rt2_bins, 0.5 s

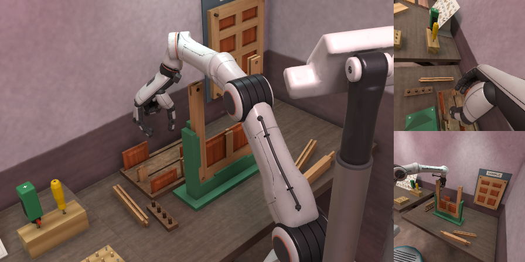R 688 -267 269, -18 -5 -98, 83 53 -18, 50, tips 21 31 177, 34 102 178, 9 102 178, -14 57 94, -31 55 85. Base. Camera -205 745 1133, 49 -67 -55, -83 -56 -5

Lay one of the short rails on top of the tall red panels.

0 151 194 67 129 125 189 160 128 128 128 128 128 128 128 128 128 128 128 128 128 128 128 128 128 128
